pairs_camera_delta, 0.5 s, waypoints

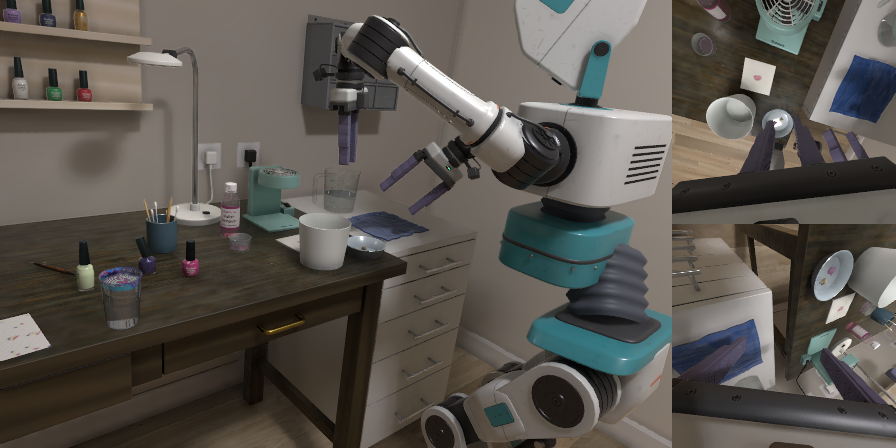R 173 -71 1309, -73 60 34, -64 -43 -63, 128. L 28 -160 1178, -2 95 32, 39 -29 87, 32. Camera 438, 10 -95 -31

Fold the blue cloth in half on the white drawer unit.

R: position x=+47 y=-5 z=+69 rotation rx=-18.3 ry=+26.5 rz=-3.4 | L: position x=+61 y=+57 z=+86 rotation rx=+3.1 ry=-26.6 rz=-14.7
